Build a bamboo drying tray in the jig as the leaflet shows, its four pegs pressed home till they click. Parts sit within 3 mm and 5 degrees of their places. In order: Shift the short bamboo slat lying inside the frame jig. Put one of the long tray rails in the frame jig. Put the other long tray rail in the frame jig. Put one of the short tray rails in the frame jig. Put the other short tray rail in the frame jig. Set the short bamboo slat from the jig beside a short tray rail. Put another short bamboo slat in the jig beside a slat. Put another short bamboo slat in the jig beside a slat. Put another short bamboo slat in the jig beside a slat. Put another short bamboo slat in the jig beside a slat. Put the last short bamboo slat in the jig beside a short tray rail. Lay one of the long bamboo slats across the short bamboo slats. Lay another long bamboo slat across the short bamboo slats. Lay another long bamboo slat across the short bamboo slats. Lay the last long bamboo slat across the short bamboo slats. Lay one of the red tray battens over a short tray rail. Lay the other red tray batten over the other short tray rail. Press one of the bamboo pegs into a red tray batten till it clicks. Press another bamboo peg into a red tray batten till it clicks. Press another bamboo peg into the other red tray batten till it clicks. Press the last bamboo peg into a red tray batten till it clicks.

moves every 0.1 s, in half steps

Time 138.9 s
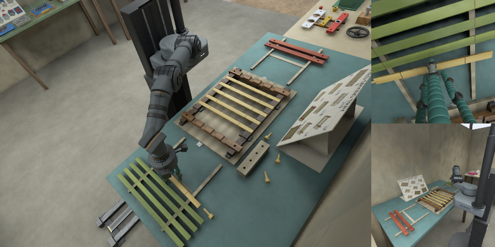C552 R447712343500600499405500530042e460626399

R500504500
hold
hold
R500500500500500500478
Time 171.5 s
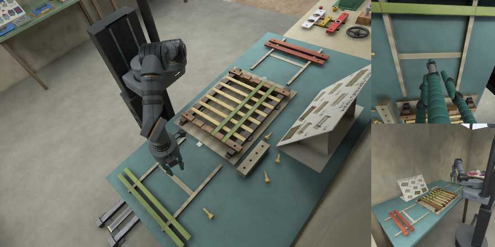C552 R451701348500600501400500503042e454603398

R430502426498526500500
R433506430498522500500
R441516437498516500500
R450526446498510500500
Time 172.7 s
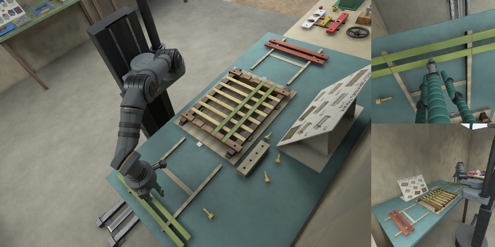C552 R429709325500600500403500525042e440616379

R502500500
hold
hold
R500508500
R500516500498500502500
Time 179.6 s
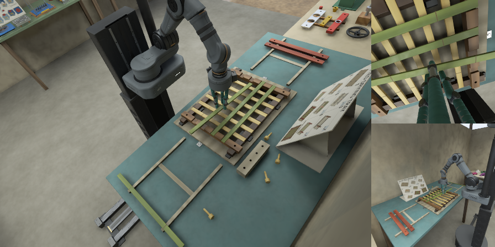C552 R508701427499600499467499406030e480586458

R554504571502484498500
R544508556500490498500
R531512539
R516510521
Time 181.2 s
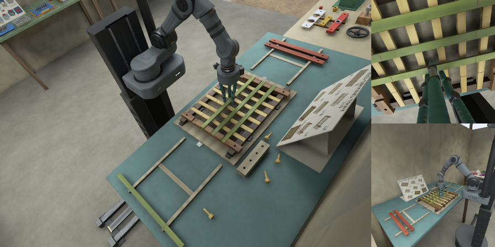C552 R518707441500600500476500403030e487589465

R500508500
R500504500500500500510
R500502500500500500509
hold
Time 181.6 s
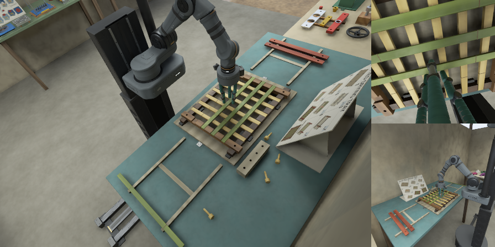C552 R518708441500600500475500403039e487590464

hold
hold
hold
R500488500
R498476498500500500504
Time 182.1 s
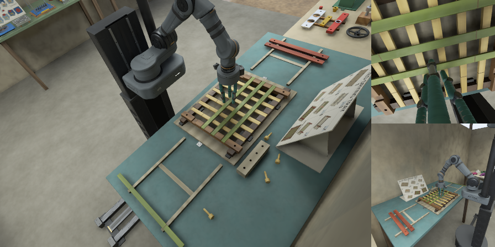C552 R518706441500600500476500403039e487589465

R489474489500502500500
R480478474500506500500
R464486453500512500500
R449492436500518500500
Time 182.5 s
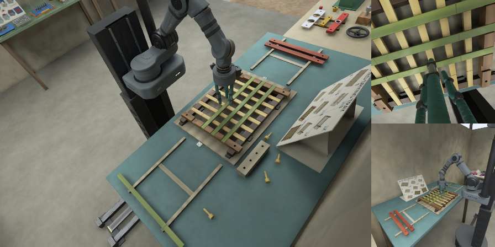C552 R512702433501600500469500405043e483586462

R440496423500522500500e469498457
R438498421500524500500e470504455
R438500423500526502500
R438500421500530502500
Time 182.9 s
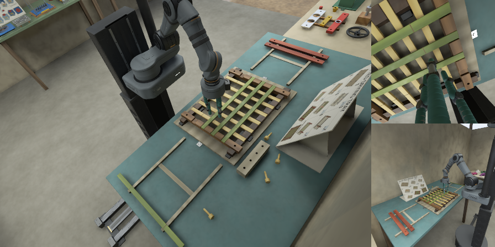C552 R498701415500600500451500413043e476586452

R438502419500532500500
R436500419500532500500
R436500421500534502500
R438500421498534502500
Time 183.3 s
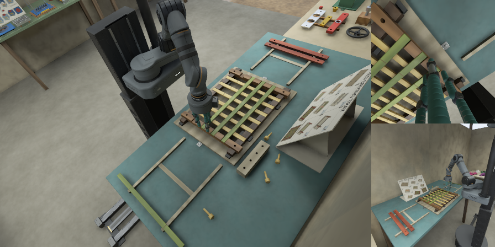C552 R484702397500600500430501428043e471587439

R440500421498534502500
R438500421500536500500e472516446
R438500423500536500500e472520446
R440500423498536500500e472518450
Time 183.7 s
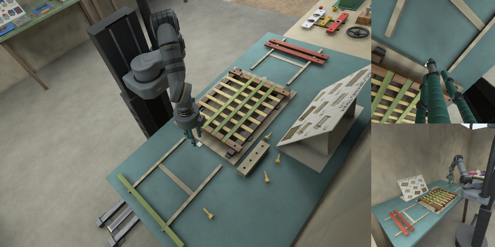C552 R472701382500600500415501447043e465591427

R442500423498536502500e474524446
R440500423500534502500
R438502423500534500500
R438502419498536500500
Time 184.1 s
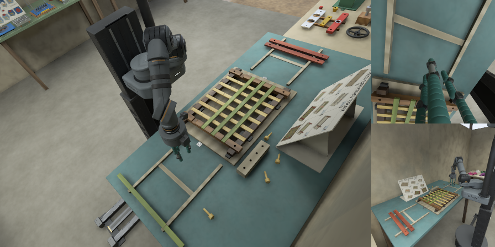C552 R458702365500600501404500472043e459596413

R436500419498534500500
R436500421498532500500
R436500419498532500500
R438500419498530500500
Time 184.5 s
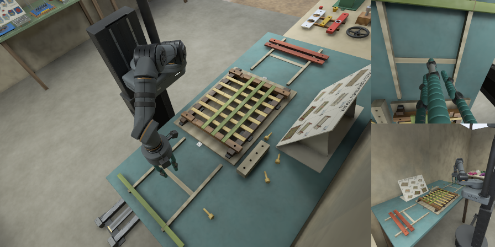C552 R442701344500600501400500501043e451602398

R438500419498528500500
R438502421498526502500
R438502421498522502500
R440506423498518500500e455544438
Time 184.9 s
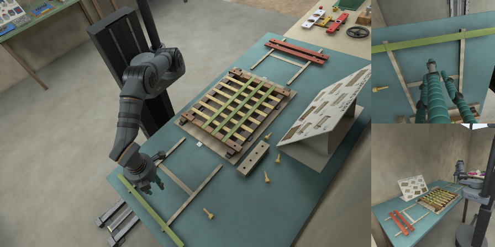C552 R429702327499600501402499519043e442609383

R445516431498514500500
R454526444496510500500
R473530464
R490530481
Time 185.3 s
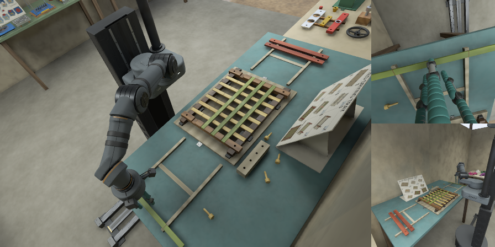C552 R420707317500600501403500526043e433619372

R499518492
hold
R500500500
R500500502500500500500
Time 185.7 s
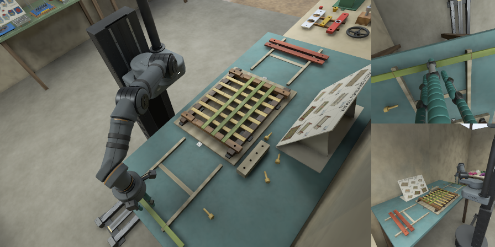C552 R420709316500600500403500525043e433620371

hold
R500502500
R500508498
R500516498
R500520500
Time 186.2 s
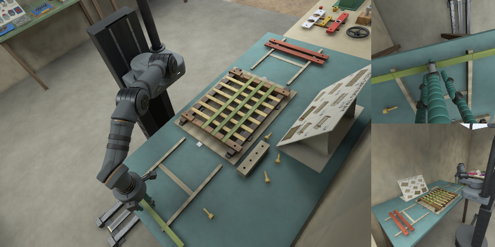C552 R420711316500600500403500525043e433621371

R500518500
hold
hold
hold
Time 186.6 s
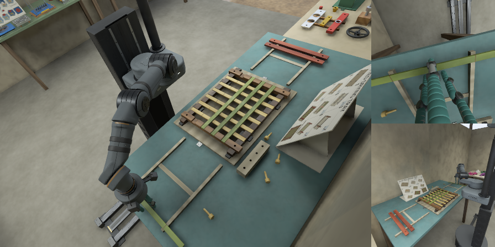C552 R420713316500600500403500525043e433623371

R500500500498500500477
hold
hold
hold
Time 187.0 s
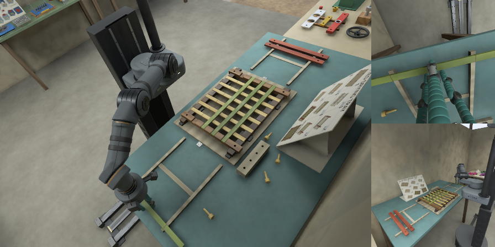C552 R420713316500600499403500525032e433623371

hold
hold
hold
hold
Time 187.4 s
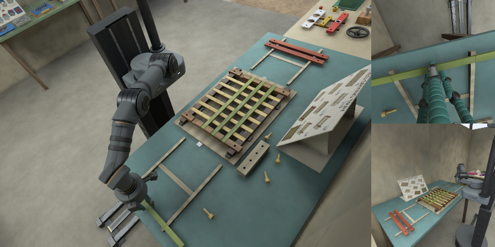C552 R420713316500600499403500525030e433623371

R500494500
R500484500500498500500
R505468508500494500500
R514450523502492500500
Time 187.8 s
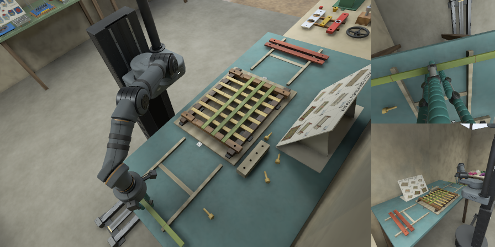C552 R420710316500600499403500523030e433620372

R530448545502486500500
R546462570502480500500
R555478587502476500500e548456578
R559490593502474500500e546460578
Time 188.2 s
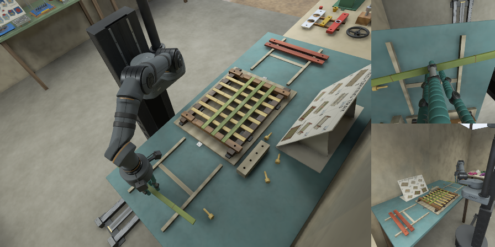C552 R429701330500600498400501509030e441608386

R559498593502472500500e542464574
R559502591504470502500e542464574
R559500591504470502500
R559500591502468500500
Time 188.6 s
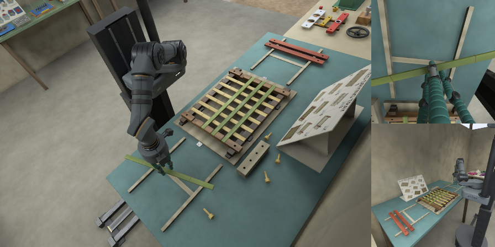C552 R442701350500600499401500487030e450600403

R557500591502464500500
R559500593504464500500
R559500593504464500500
R559500591502464500500
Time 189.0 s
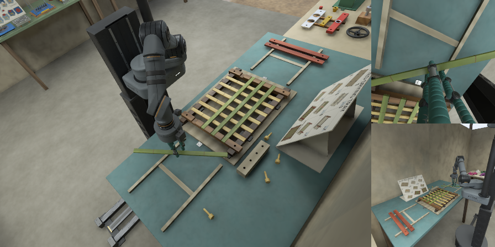C552 R455701371500600499408500460030e457592419

R557500591502464500500
R557498591502464500500e522484570
R559500591502462500500e523484568
R557500591502462500500
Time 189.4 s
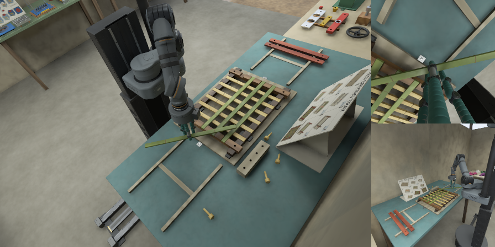C552 R468701391500600499423499436030e462587435

R557500589502466500500
R557500589502466500500
R557498591502466500500
R557498591502468500500
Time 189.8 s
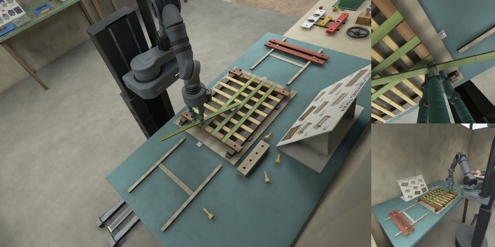C552 R481701411500600499444499417030e467583449

R559500591502470500500
R557500589502472498500
R557500589502474498500e513498559
R557500589500476500500e517500560
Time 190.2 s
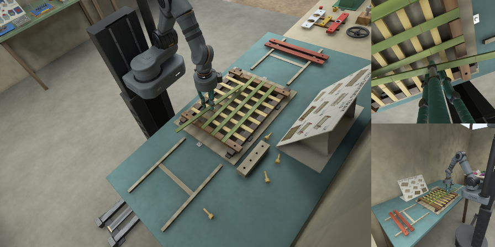C552 R494701431500600500463500407030e471582462

R553502587500480500500e526494548
R550504578502484498500
R541508562502490498500
R529512542e523504514
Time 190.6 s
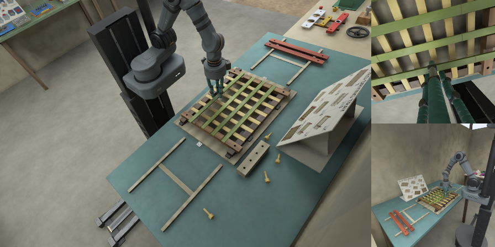C552 R505702449500600499475499403030e477581471

R516510523
R507506507502500500500
hold
hold
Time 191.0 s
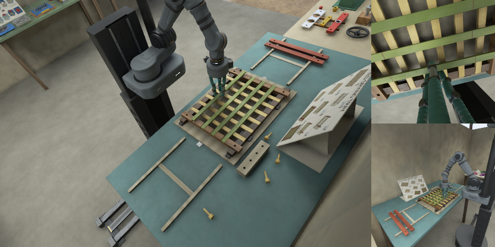C552 R507703452499600500475500403030e479582472

hold
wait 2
R498500500
hold
hold
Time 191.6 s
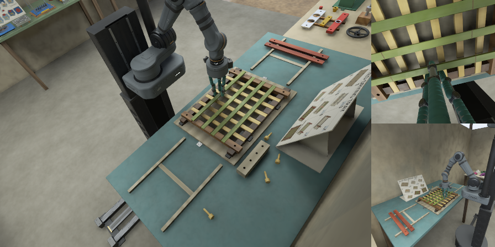C552 R507703452500600500475500403030e479582472

hold
R500504500500500498500
R500510498
R500512498500500498500
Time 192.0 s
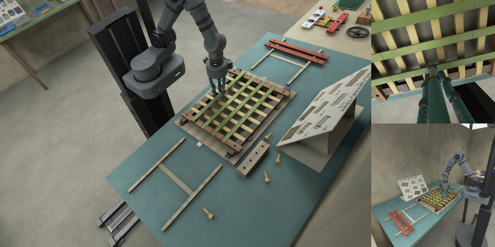C552 R507705451501600500475500403030e479582471

R500512500
R498512502
R500512500
R500508500
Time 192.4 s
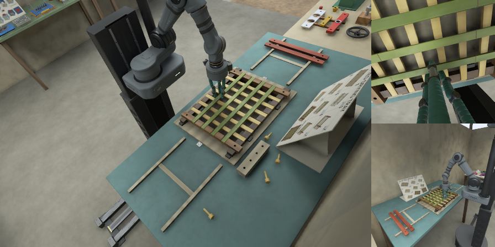C552 R507708452501600500475500403030e481584470

R500504500500500500510
R500502500500500500509
hold
hold
hold
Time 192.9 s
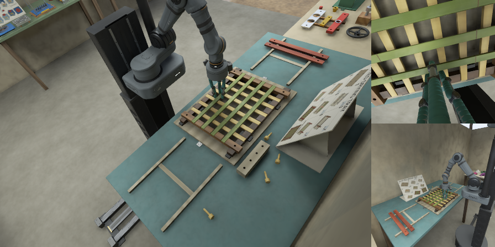C552 R507708452501600500475500403030e481584470

hold
hold
hold
hold
hold
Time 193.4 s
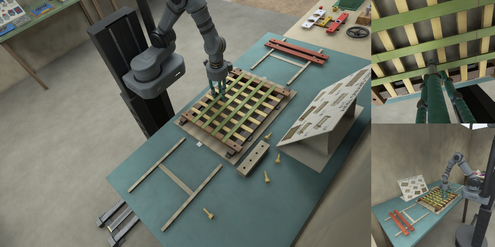C552 R507708452501600500475500403039e481584470

R500490500
R500480500
R500476500
R500480500
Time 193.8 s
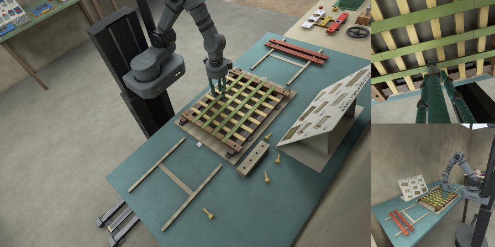C552 R507704451501600500475500403039e479582471

R500488500
hold
hold
hold
B500503500
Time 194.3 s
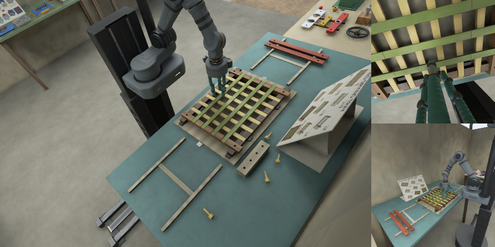C552 R507703451501600500475500403039e478581472

B499511500
B499522500
B500534500
B500545500
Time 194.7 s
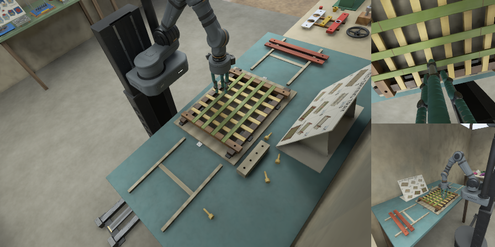C552 R513703458501600500475500403039e484581478

B500553500
B500558500
B500561500
B500563499
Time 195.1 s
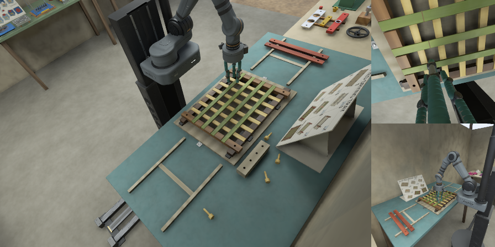C552 R531703476501600500475500403039e502581496

B499563499
B499561500
B500556500
B500548500
